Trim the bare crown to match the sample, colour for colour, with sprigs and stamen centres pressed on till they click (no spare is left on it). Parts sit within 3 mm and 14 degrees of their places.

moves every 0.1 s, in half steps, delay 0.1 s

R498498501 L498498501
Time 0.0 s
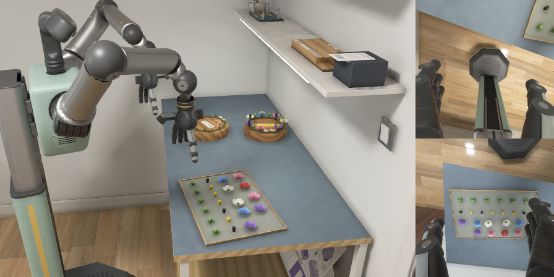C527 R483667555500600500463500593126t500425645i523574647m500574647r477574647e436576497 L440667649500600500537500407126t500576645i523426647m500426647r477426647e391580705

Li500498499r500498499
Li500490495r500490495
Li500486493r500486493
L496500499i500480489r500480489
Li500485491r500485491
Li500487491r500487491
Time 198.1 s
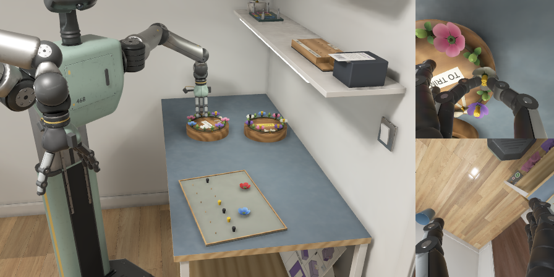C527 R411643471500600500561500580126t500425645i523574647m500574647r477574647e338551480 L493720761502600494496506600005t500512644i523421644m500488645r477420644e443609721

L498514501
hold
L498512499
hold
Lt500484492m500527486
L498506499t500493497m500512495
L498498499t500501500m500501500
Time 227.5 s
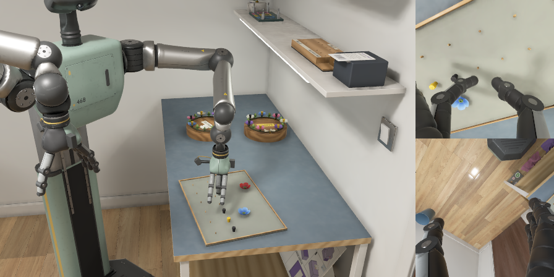C527 R411643471500600500561500580126t500425645i523574647m500574647r477574647e337551480 L512724574500600500517500599020t500520644i523398629m500482647r477399631e513618639

L511514443
L506520469
L503514488
hold
L499498502
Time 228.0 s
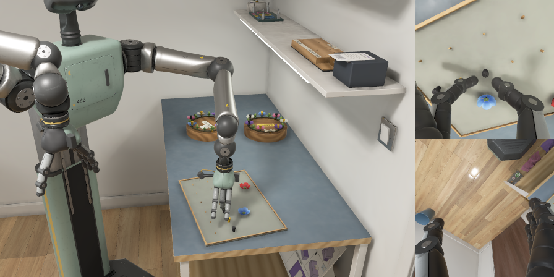C527 R411643470500600500561500580126t500425645i523574647m500574647r477574647e337551480 L515728559500600501517499599020t500520644i523398629m500482647r477399631e512621624

hold
hold
hold
hold
L499500504
hold
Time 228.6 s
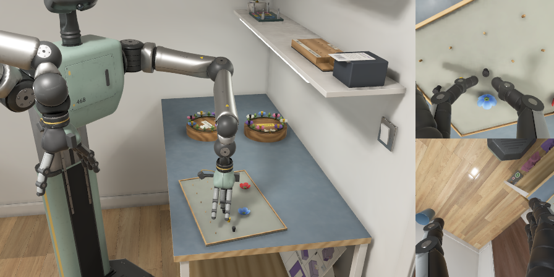C527 R411643471500600500561500580126t500425645i523574647m500574647r477574647e337551480 L515728559500600500517500599020t500520644i523398629m500482647r477399631e512621624

hold
hold
L497516503
L497532503498500501500
L499530504
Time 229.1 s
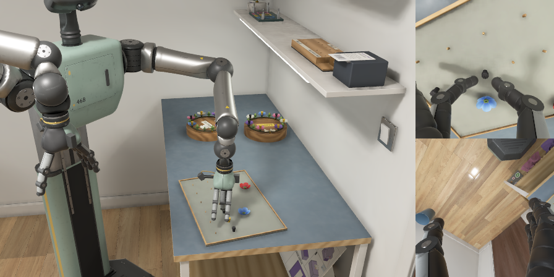C527 R411643471500600500561500580126t500425645i523574647m500574647r477574647e337551480 L515731560500600500517500599020t500520644i523398629m500482647r477399631e512622624

L501514502
L498504501500500500500
L498500501
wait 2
Lt500499500m500502500r500498498
Lt500496500m500505500
hold
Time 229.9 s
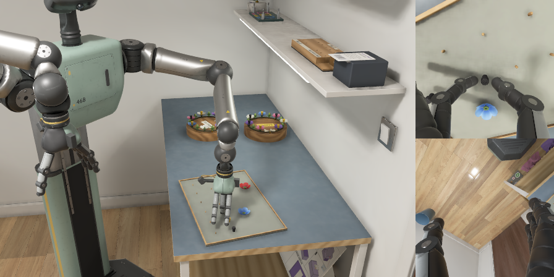C527 R411643471500600500561500580126t500425645i523574647m500574647r477574647e337551480 L515734560500600499517501599020t500520644i523398629m500482647r477399631e511625624

Lt500496501m500505500
Lt500496501m500505500
Lt500496500
Lt500499499m500503499
Lt500496498i500502502m500508496r500499499
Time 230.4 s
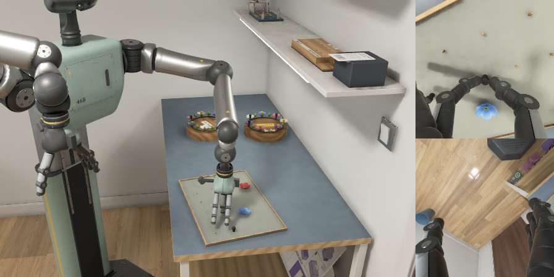C527 R411643471500600500561500580126t500425645i523574647m500574647r477574647e337551480 L515734560500600499517501599010t500515645i523398629m500488647r477400631e511625624

Lt500493497i500506505m500513494r500503502
Lt500492496r500506505
L498496501t500491497i500506505m500512495r500507505
L498486501i500506505r500505503
L499476504t500492497i500507505r500504502
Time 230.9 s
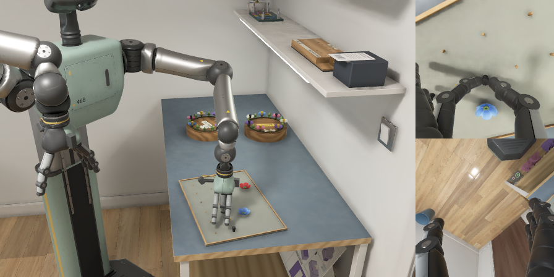C527 R411643471500600500561500580126t500425645i523574647m500574647r477574647e337551480 L515734560500600499517501599007t500514644i523403634m500489646r477407637e511625624

L498468516i500507505r500506504
L495464536500498500500r500507504
L491470566i500505503r500507504e505476559
L486480590
L485486602498498499500r500504502
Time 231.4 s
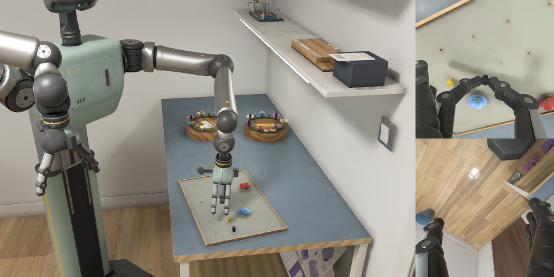C527 R411643470500600500561500580126t500425645i523574647m500574647r477574647e337551480 L514726567500600499516501599007t500514645i523412640m500489646r477416642e512620633

L486490606i500502501r500504502
L487488604499498502500i500503501
L485490602
L483490601500498500500i500503501r500502501
L483490601500498500500i500504502
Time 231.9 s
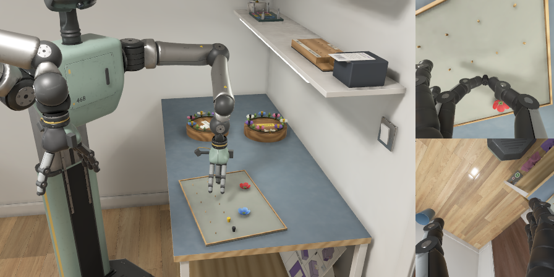C527 R411643471500600500561500580126t500425645i523574647m500574647r477574647e337550480 L511723596500600498514502599007t500514645i523417643m500489646r477420645e509617662

L485490604499498502500
L483490601499498502500
L483490601500498500500
L485490602500498500500
L485488602500498500500
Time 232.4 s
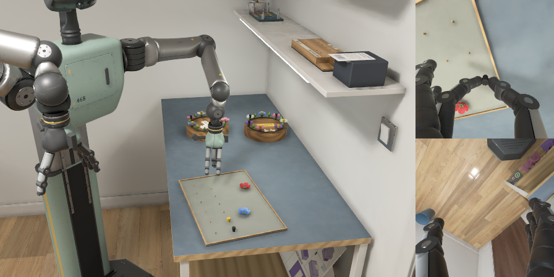C527 R411643471500600500561500580126t500425645i523574647m500574647r477574647e338550480 L507721624500600497513503599007t500514645i523421645m500489646r477422645e494614690

L484488599500498500500
L483490601500498500500e410498567
L484490599e409502561
L484490599500498500500
L485490602
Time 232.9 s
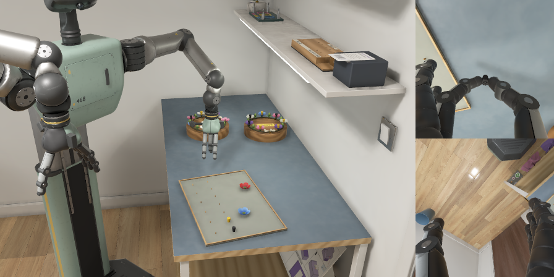C527 R411643471500600500561500580126t500425645i523574647m500574647r477574647e338551480 L504718652500600497511503599007t500514645i523421645m500489646r477422645e470613710

L485490602500498500500
L485488602
L484488599500498500500e426492520
L483490601e431496517
L486490600500498500500e441494513
